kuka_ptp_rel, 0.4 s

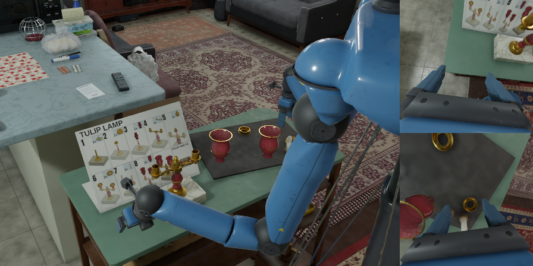R joints 42 15 91 -1 -101 138, 423 -522 845, 7 -9 -99, -1 -100 9, 72. L joints 25 5 106 27 -88 133, 533 327 879, 51 -27 -82, -45 -89 2, 94. Torso joints 678. Base. Camera -124 999 1783, 46 -71 -54, -84 -55 0

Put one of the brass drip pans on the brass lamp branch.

R: PTP_REL {A1 3.23, A2 0.18, A3 -6.95, A4 0.70, A5 2.64, A6 12.11}
R: GRIP(71.2)
L: PTP_REL {A1 0.05, A2 0.03, A3 -0.07, A4 0.04, A5 0.01, A6 -0.05}
